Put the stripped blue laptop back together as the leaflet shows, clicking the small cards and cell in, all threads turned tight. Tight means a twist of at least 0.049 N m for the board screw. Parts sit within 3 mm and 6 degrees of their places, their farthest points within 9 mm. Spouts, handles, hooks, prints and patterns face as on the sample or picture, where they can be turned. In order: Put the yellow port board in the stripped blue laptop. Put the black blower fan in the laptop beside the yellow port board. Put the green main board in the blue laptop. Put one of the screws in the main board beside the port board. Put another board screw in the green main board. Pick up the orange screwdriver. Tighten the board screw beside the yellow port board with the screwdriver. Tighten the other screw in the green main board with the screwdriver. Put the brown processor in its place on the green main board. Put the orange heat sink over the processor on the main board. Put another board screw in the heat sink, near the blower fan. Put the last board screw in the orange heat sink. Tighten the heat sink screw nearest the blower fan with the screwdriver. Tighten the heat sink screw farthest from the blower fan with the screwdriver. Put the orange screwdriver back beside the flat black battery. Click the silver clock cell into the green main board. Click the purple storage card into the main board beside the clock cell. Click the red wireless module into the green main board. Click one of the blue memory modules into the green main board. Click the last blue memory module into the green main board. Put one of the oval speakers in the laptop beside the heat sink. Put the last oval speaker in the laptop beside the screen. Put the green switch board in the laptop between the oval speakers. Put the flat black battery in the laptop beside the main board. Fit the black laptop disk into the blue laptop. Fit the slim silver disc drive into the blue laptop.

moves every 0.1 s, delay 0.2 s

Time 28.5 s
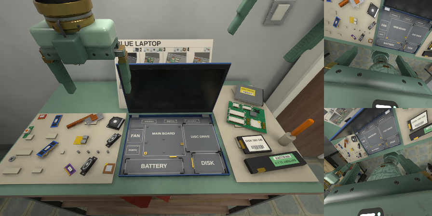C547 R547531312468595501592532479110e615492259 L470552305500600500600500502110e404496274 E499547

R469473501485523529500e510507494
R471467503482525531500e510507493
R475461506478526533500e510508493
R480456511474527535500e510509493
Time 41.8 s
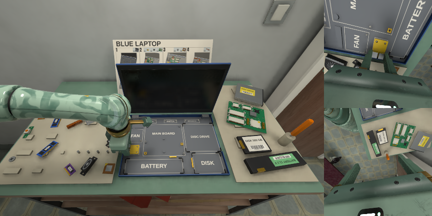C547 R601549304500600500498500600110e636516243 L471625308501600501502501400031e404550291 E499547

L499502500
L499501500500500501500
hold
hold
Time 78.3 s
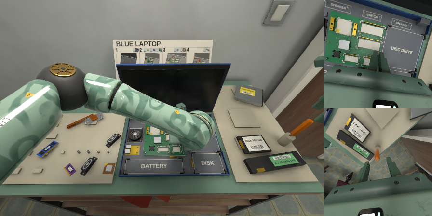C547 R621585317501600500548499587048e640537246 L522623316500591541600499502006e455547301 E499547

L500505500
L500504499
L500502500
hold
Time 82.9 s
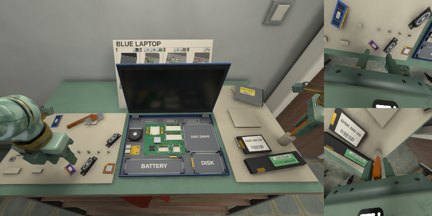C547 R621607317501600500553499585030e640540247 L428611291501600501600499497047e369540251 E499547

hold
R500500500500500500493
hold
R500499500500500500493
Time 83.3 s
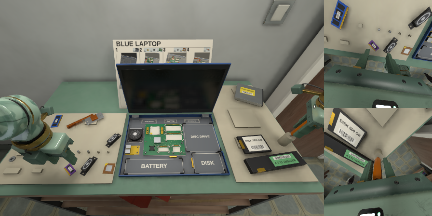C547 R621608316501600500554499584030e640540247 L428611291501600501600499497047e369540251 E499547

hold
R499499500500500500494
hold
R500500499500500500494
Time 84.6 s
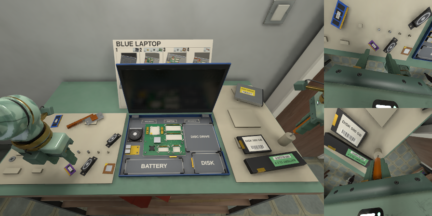C547 R621604316502600500554499584016e640540246 L428611290501600501600499497047e369540251 E499547

R500477500
R500485500
R500493500
hold
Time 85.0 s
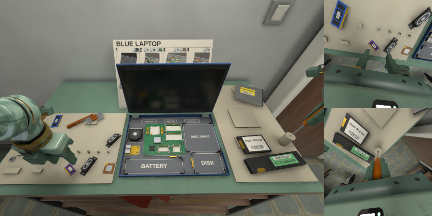C547 R621592316501600500554499584016e640538246 L428611291501600501600499497047e370540251 E499547

hold
hold
R491501499500496500500
R480502498500490500500
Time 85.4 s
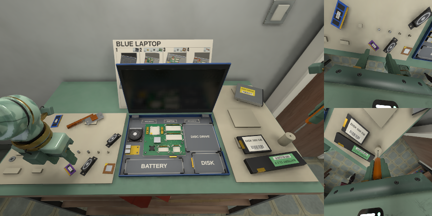C547 R621590316501600500554500584016e640538246 L428611290501600501600499497047e369540251 E499547

R464502497500481500500
R451503496500471500500
R444504495500462500500e494494520
R442504495500457500500e491493524
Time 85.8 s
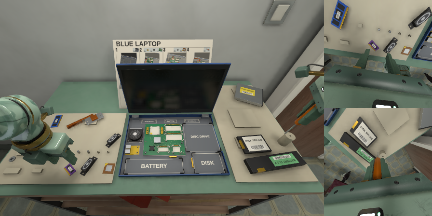C547 R610591316502600500535500594016e639537248 L428611291501600501600499497047e369540251 E499547

R441503495500455501500e488494529
R441503494500454501500
R442503495500453501500
R441503495500453501500
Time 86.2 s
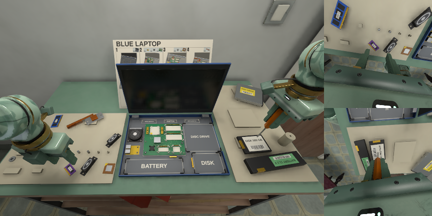C547 R585593314502600500472500596016e635535258 L428611290501600501600500497047e369540251 E499547

R441503495500454500500
R441503495500454500500
R441503495500453501500
R442503496500454501500
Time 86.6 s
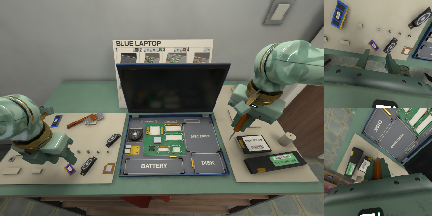C547 R562594312502600501422501563016e625534275 L428611290500600501600500497047e369540251 E499547

R441503496501454501500
R441503496501454501500
R441503496501453501500
R440503495501453501500
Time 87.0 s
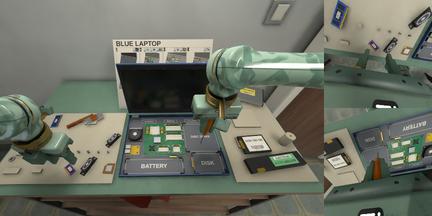C547 R534596309501600501401501489016e607537291 L428611290500600501600500497047e369540251 E499547

R440504495501455500500
R442505496501457500500
R444508496500461501500
R449512497500468501500
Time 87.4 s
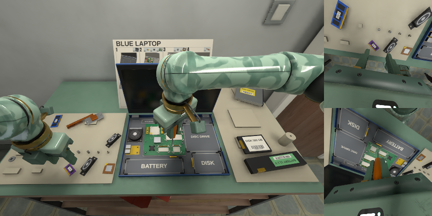C547 R508598307501600502430502429016e584542302 L428611290500600501600500497047e370540251 E499547

R463513498501479501500
R478511498501489501500
R491508499
R498505500
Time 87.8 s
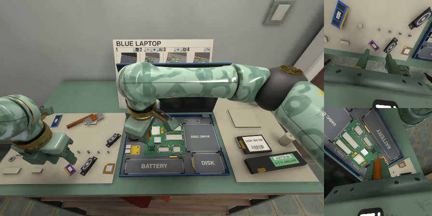C547 R489603305500600501465501407016e564550304 L428611290501600501600499497047e370540251 E499547

hold
R500500500
hold
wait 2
R500501499
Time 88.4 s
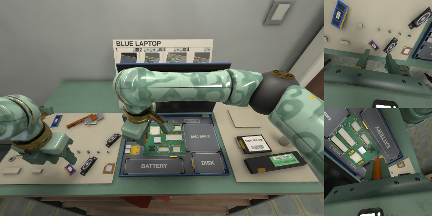C547 R488605305500600502466501406016e561553304 L428611290501600501600499497047e370540251 E499547

R500501498500499500500
R500501498
R500502499
R500504500
R500505500500504500500
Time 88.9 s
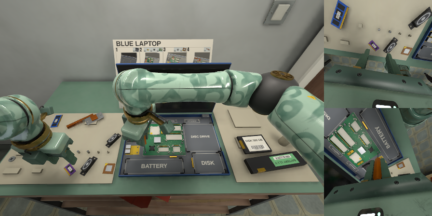C547 R488606305500600502467501406016e561553304 L428611290501600501600499497047e370540251 E499547

R500503499500525500500
R500502499500547500500
R500502499499557500500
R500502499499559500500
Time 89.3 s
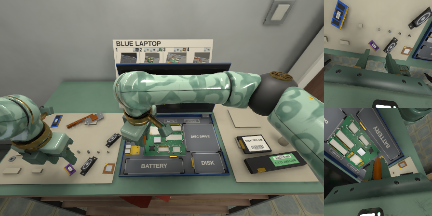C547 R487607305500600502453502412016e561553304 L428611290501600501600499497047e369540251 E499547

R500502499499560500500
R500502499500559500500
R500502499499560500500
R500502499499560500500
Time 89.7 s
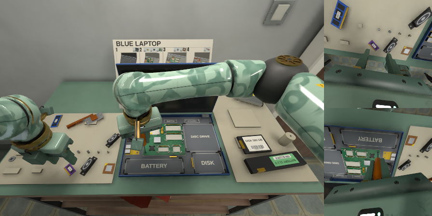C547 R488607305501600503402501478016e560544304 L428611290501600501600499497047e369540251 E499547

R500502499499559500500
R500502499500559500500
R500502499499560500500
R500502499499560500500
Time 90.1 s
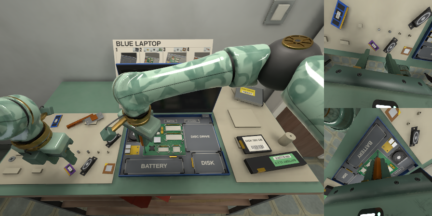C547 R488607305502600503421500562016e558535304 L428611290501600501600499497047e369540251 E499547

R500502499499560500500
R500502499500560500500
R500502499500559500500
R500502499500559500500
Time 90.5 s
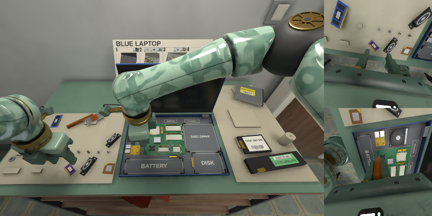C547 R488607305503600502488498599016e555527303 L428611290501600501600499497047e369540251 E499547

R500502499499560500500
R500502499499560500500
R500502498500560500500
R500502498500559500500
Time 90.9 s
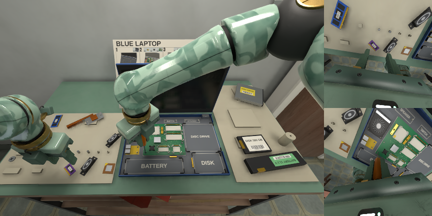C547 R488607306502600501576498564016e552518300 L428611290501600501600499497047e369540251 E499547

R500502499499559500500e493491495
R500502499499555500500e499498499
R500502499499535500500
R500502499500513500500
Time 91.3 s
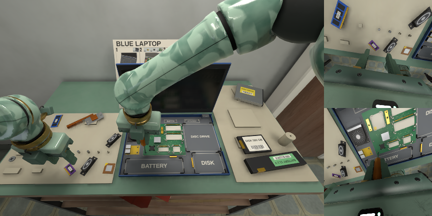C547 R488607306501600501598499481016e548511297 L428611291501600501600499497047e370540251 E499547

hold
hold
R501502499
hold
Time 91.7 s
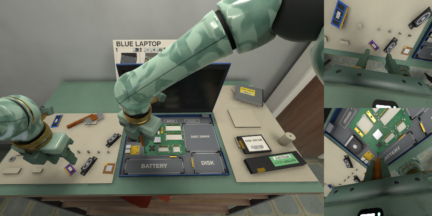C547 R488607306501600501588500452016e547510296 L428611291501600501600499497047e370540251 E499547

hold
R500498500499495500500
R500495500499487500500
R500495500500470500500
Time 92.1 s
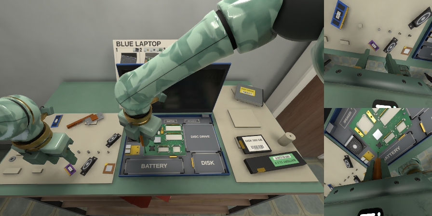C547 R488607306501600502588500452016e547510296 L428611291501600501600499497047e370540251 E499547

R500497500500452500500
R500500500500444500500
R501500500500443500500
R501500499501442500500
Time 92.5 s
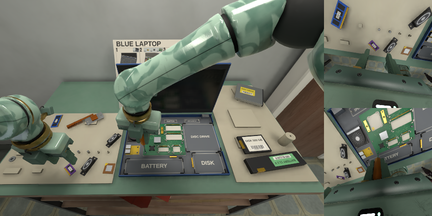C547 R488606306501600500600499494016e551515299 L428611291501600501600499497047e370540251 E499547

R500500499501443500500
R500500500500442500500 L500500499
R500499500500442500500
R500500500500443500500
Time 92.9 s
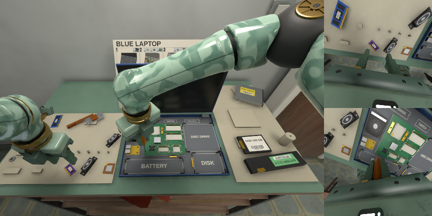C547 R488606305502600501569498572016e555524302 L428611291501600501600499497047e370540251 E499547

R500500499501443500500
R500500499501443500500
R500499499500442500500
R500499500500442500500
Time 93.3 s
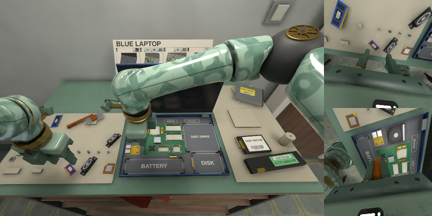C547 R488606305502600502490499599016e558533304 L428611290501600501600499497047e370540250 E499547

R500500500501442500500
R500500499501442500500
R500500499500442500500
R500500500500442499500
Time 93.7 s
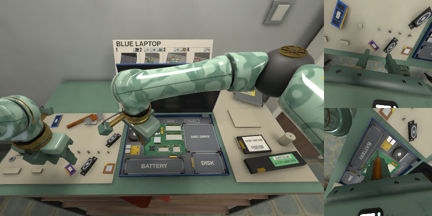C547 R488606305502600502417500556016e560542304 L428611290501600501600499497047e370540250 E499547

R500500500501442500500
R500500499500442500500
R501500499500443500500
R500500499500443500500e500522496
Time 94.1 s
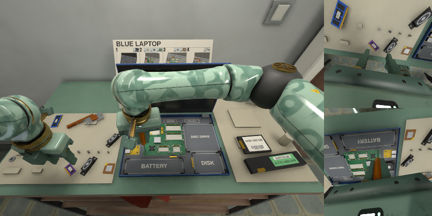C547 R487606305501600502404502472016e561550304 L428611290501600501600499497047e370540250 E499547

R500501500500447500500
R500504500501466500500
R500506499501492500500
R500504499500522500500
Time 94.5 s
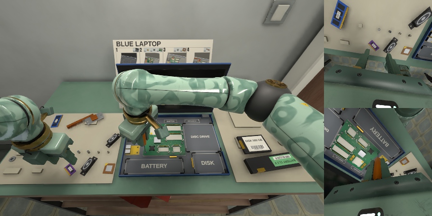C547 R487606305500600501457501410016e561559302 L428611290501600501600499497047e370540251 E499547

R500504500500547500500
R500502500499558500500
R500502500500560500500e500484503
R500502499500560500500
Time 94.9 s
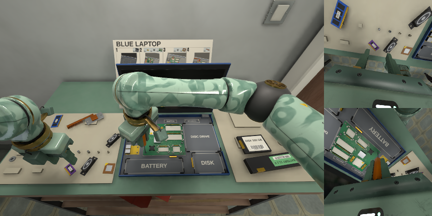C547 R487607305500600502437502423016e560557303 L428611290501600501600499497047e369540251 E499547

R500502499500560500500
R500502500500560500500
R500502500500560500500
R500502500500560500500
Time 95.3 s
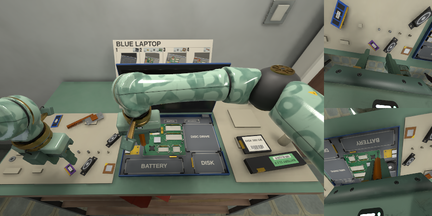C547 R487607305501600503400501500016e560549304 L428611290501600501600499497047e369540251 E499547

R500502499500560500500
R500502499500561501500
R500502500500560501500e497484499
R500502500499560500500
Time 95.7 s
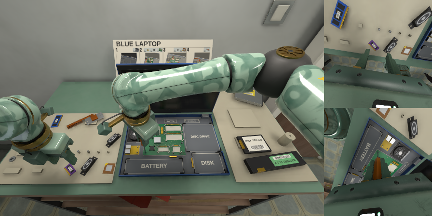C547 R488607305503600503437500578016e558540304 L428611290501600501600499497047e369540251 E499547

R500502500500560500500
R500502499500560500500
R500502499500560501500
R500502499500560500500
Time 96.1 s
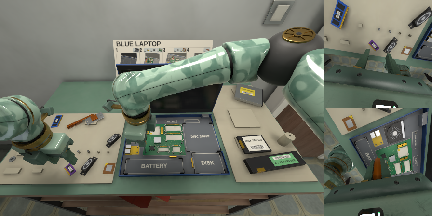C547 R488607305503600501520498598016e557532304 L428611291501600501600499497047e369540251 E499547

R500502500500560500500
R500502500500560500500
R500502500500560500500
R500502499500560500500
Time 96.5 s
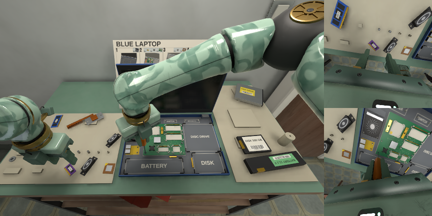C547 R488607306502600501583497556016e554523302 L428611290501600501600499497047e369540251 E499547

R501502499500556500500
R501502499500535500500
R501502499500514500500
hold
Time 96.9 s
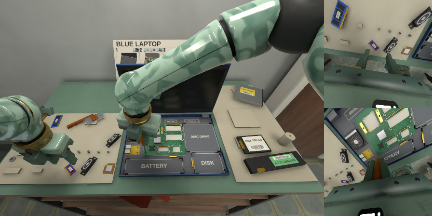C547 R488607306501600501593499463016e550514299 L428611290501600501600499497047e370540251 E499547

hold
R500498500500495500500
R500495500500487500500
R500495500500470500500
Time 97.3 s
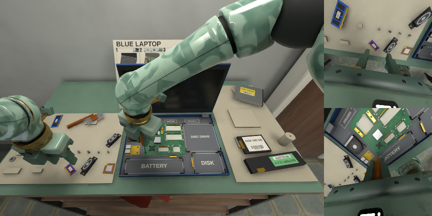C547 R488607306501600501588500452016e549513298 L428611290501600501600499497047e370540251 E499547

R501498499500453500500
R500499500500444500500
R500499500500443500500
R500500500500443499500
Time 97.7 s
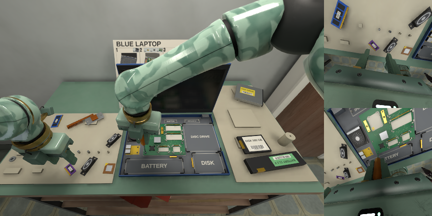C547 R488606306501600501599499484016e552517300 L428611290501600501600499497047e370540251 E499547

R500500499500442499500
R500500499500442500500
R500500500500443500500
R501500500500442500500
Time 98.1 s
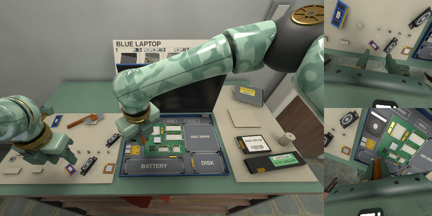C547 R488606305503600501569498572016e556527303 L428611290501600501600499497047e370540251 E499547

R500500500500442500500
R500500499501442500500
R500500499501443500500
R500499499500443500500
